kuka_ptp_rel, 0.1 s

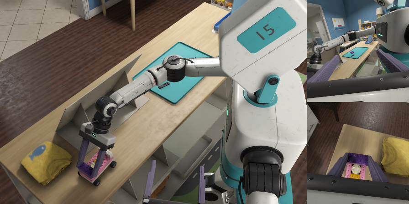R joints 86 -4 -94 46 -78 52 -22, 617 153 74, 22 52 -82, 92 -38 0, 63. L joints -8 45 39 123 -38 90 -48, 279 224 304, 5 -100 -7, -100 -5 0, 128. Torso joints 337. Base. Camera 257 709 1099, 13 -67 -73, -98 -20 0

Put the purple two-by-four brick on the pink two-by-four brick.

R: PTP_REL {A1 -0.23, A2 0.12, A3 -0.14, A4 0.25, A5 -0.14, A6 -0.27, A7 0.13}
R: GRIP(52.6)
L: PTP_REL {A1 0.04, A2 0.03, A3 -0.06, A4 -0.03, A5 -0.01, A6 -0.03, A7 0.00}
